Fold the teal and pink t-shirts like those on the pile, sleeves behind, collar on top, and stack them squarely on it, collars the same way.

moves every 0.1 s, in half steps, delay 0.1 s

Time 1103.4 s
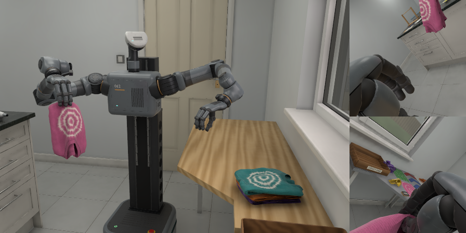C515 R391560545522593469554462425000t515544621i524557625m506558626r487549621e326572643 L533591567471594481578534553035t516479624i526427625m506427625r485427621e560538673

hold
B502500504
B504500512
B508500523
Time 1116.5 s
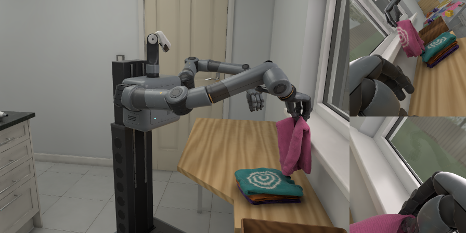C515 R618570525526595516581469550000t514544621i524556625m506558626r487549621e506554530 L611590657505594466485535593035t516479624i526427625m506427625r485427621e528538726

hold
hold
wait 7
R498500500501500496500
R498502500505500493500
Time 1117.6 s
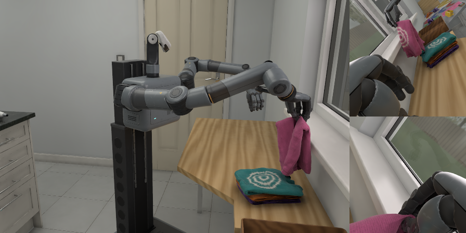C515 R618570525527595516581469550000t514544621i524556625m506558626r487549621e506554530 L611590657505594466486535593035t516479624i526427625m506427625r485427621e528538726

R498504498507500491500
R498506500508500488500
R498508500508500486500
R496508501508500486500
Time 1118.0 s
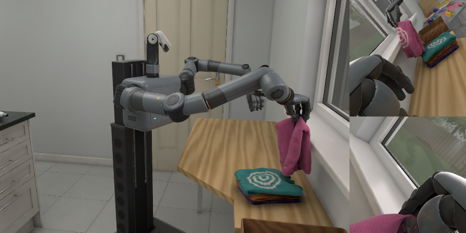C515 R617571525534592521578460548000t514544621i524556625m506558626r487549621e503560526 L611590657505594466486535593035t516479624i526427625m506427625r485427621e528538726

R494510499509500484500
R494512499509502484500e474538478
R496512499509502484500
R496512501510500486500
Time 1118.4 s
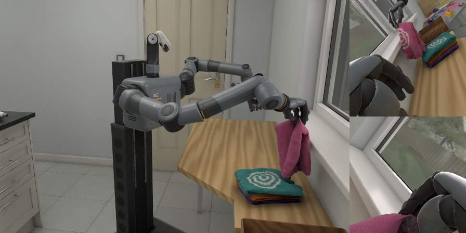C515 R617573525544586526573448544000t514544621i524556625m506558626r487549621e498568522 L611590657505594466486535593035t516479624i526427625m506427625r485427621e528538726

R496512499508500486500
R494510499508500486500
R494512499506502489500
R494512499505502491500
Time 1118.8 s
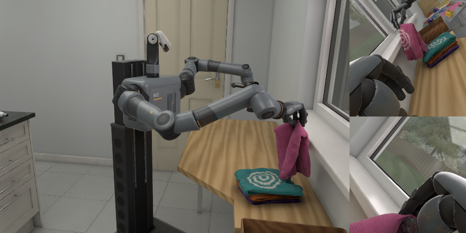C515 R616575525553579531568439540000t514544621i524556625m506558626r487549621e494576520 L611590657505594466486535593035t516479624i526427625m506427625r485427621e528538726

R494512501505500491500
R494510501507500491500
R494510501507500493500
R494510501505500493500
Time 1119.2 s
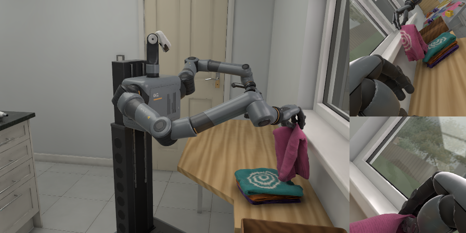C515 R615578525558574534564433537000t514544621i524556625m506558626r487549621e491581520 L611590657505594466486535593035t516479624i526427625m506427625r485427621e528538726

R496510499503502493500
R496506499
hold
hold
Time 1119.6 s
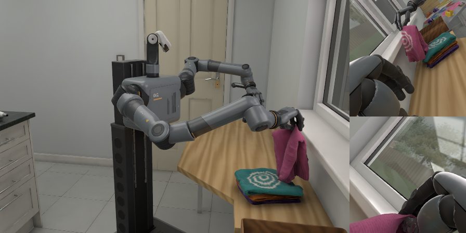C515 R614579525561571535562430535000t514544621i524556625m506558626r487549621e489585520 L611590657505594466486535593035t516479624i526427625m506427625r485427621e528538726

hold
hold
R500500500
hold
hold
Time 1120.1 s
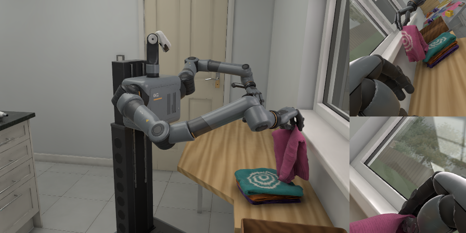C515 R614580525561571535562430535000t514544621i524556625m506558626r487549621e489585520 L611590657505594466486535593035t516479624i526427625m506427625r485427621e528538726

hold
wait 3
R498500498
R494504499
R492506499502502498500
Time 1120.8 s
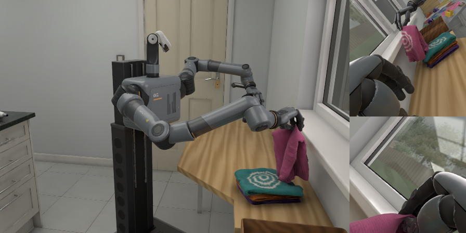C515 R614580525561571535562430535000t514544621i524556625m506558626r487549621e489585520 L611590657505594466486535593035t516479624i526427625m506427625r485427621e528538726

R491508497
R491508497500502500500
R492508499500502500500
R492508499500502500500
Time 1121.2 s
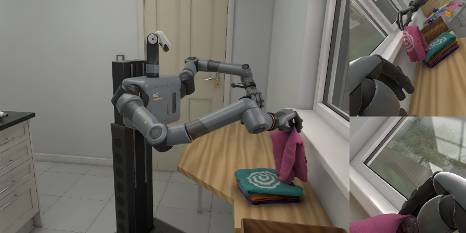C515 R613581525562571534562429534000t514544621i524556625m506558626r487549621e487588519 L611590657505594466486535593035t516479624i526427625m506427625r485427621e528538726

R491506497500502500500
R491506497500502500500
R491508497
R491508497500502500500
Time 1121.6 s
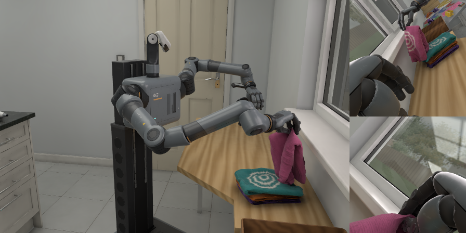C515 R611583524562571533562429533000t514544621i524556625m506558626r487549621e484590518 L611590657505594466486535593035t516479624i526427625m506427625r485427621e528538726

R492506499
R492508499500502500500
R492508499
R492508499500502500500
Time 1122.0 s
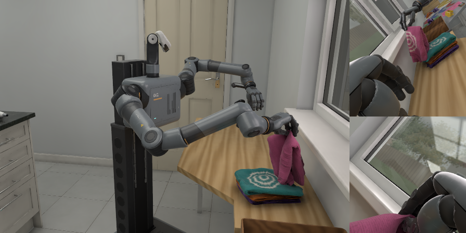C515 R609585524563571532563429532000t514544621i524556625m506558626r487549621e482591518 L611590657505594466486535593035t516479624i526427625m506427625r485427621e528538726

R491508497500504500500
R491508497
R491508497
R492506499500502498500
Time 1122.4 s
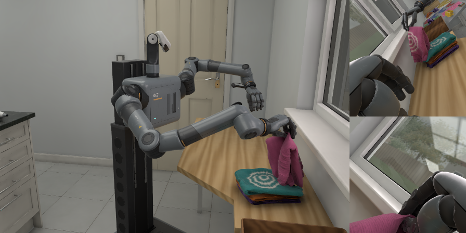C515 R608587523563571531564429531000t514544621i524556625m506558626r487549621e480593517 L611590657505594466486535593035t516479624i526427625m506427625r485427621e528538726

R492508499
R492508499502502500500
R492508499
R492508499500502500500e486500492
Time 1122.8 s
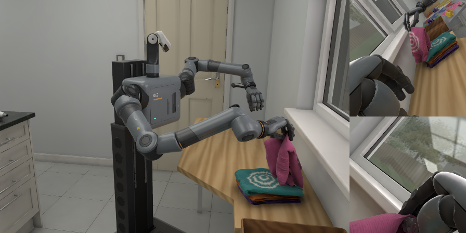C515 R606588523564570531564429530000t514544621i524556625m506558626r487549621e477595517 L611590657505594466486535593035t516479624i526427625m506427625r485427621e528538726

R491508497e484500493
R491508497500502500500e489506498
R492508499500502500500
R492508499500502500500
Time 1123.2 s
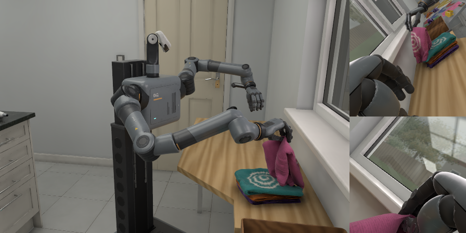C515 R604590523565570530564429529000t514544621i524556625m506558626r487549621e475596516 L611590657505594466486535593035t516479624i526427625m506427625r485427621e528538726

R491508497500502500500
R493508497500502500500
R494508499500502500500
R494506499500502500500
